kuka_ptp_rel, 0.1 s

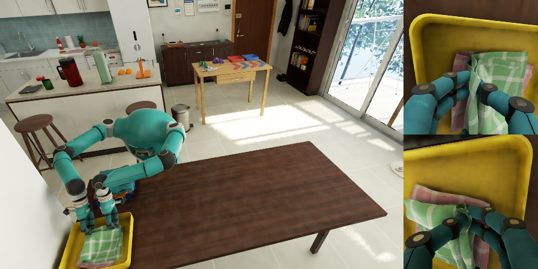R joints 123 44 -78 72 86 -76 -146, 678 -47 53, 29 10 -95, -88 -36 -30, 0, tips 0 -12 145, 12 4 146, -12 3 147. L joints 129 42 -87 79 -95 85 88, 637 56 56, 28 12 -95, 88 36 30, 0, tips 0 9 145, 12 -7 146, -12 -7 146. Torso joints 316. Base. Camera 1099 615 959, -80 -18 -58, -18 98 -5

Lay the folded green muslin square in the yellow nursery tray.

R: PTP_REL {A1 -0.16, A2 0.21, A3 0.02, A4 0.08, A5 -0.03, A6 0.09, A7 -0.16}
R: GRIP(0.5)
L: PTP_REL {A1 -0.01, A2 -0.03, A3 -0.01, A4 0.12, A5 -0.02, A6 0.00, A7 0.16}
